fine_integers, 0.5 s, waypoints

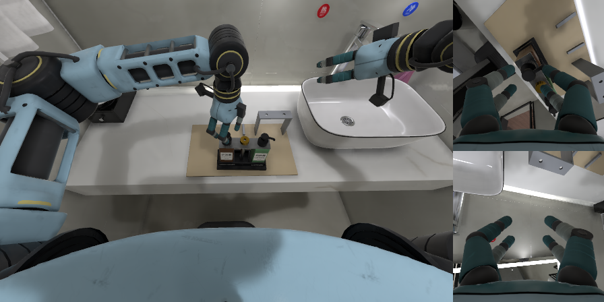R 499 -287 330, 73 24 -64, -31 95 -1, 49, tips 19 -33 131, 19 32 131, -19 33 131, -19 -32 131. L 401 -7 202, 0 1 -100, 82 -57 0, 41, tips 19 29 131, 19 -28 131, -19 -28 131, -19 29 131. Camera 120 -3 566, 50 -1 -86, -2 -100 0
49940,-28734,33041,-3663,22459,1617,4906,1863,-3290,13110,1857,3236,13086,-1857,3280,13092,-1857,-3215,13052,40105,-699,20158,-27783,-14578,-91,4097,1869,2869,13095,1857,-2848,13063,-1857,-2843,13081,-1857,2876,13080

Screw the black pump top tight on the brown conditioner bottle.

49964,-28722,33047,-3661,22462,1614,4958,1855,-3347,13118,1857,3242,13093,-1857,3317,13095,-1857,-3248,13055,40123,-675,20281,-14377,-27846,-59,4084,1880,2928,13108,1857,-2831,13065,-1857,-2835,13087,-1857,2877,13082
